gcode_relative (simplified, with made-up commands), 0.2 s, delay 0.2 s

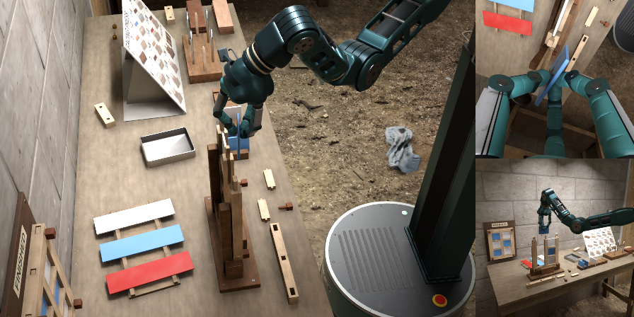R 587 319 1185, 11 -1 -99, -99 7 -11, 3, tips 0 -15 151, 6 4 152, -6 4 152. Base. Camera 662 1165 1926, -6 -72 -70, -100 9 -2

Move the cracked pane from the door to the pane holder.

G91 G1 X-9.0 Y-42.7 Z-18.5 A-0.5 B-0.4 C-8.2 S0.0
